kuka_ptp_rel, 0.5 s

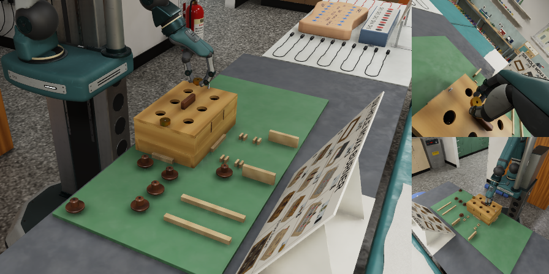R joints -94 8 125 10 0, 10 481 157, 0 0 -100, -7 100 0, 18, tips 15 29 125, 24 63 126, 7 61 126. Torso joints 529. Base. Camera 992 968 664, -77 -36 -53, -44 90 3

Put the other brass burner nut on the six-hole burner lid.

PTP_REL {A1 0.21, A2 0.01, A3 0.01, A4 -0.03, A5 -0.12}
GRIP(3.2)
SET_thumb({thumb_x -0.7, thumb_y 0.9, thumb_z -0.2})
SET_base({forward -61.8, left 0.0, turn_left -0.01})
